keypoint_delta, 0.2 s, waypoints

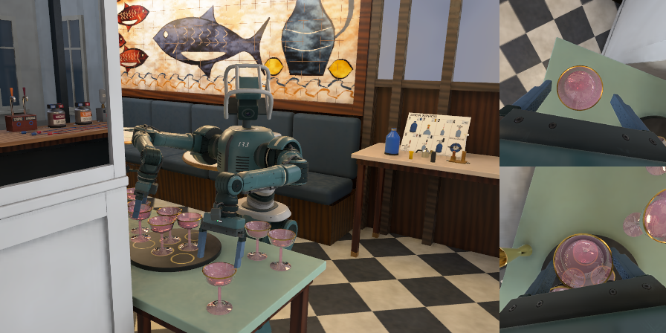R -398 528 1485, -25 97 -1, -2 1 100, 93. L -77 524 1092, -12 97 -20, -88 -1 47, 110. Base. Camera 1512, 0 23 97, 100 -2 0

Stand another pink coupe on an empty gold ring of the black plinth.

R500501499503501509502501492 L502503497500500499501499501 B500500500
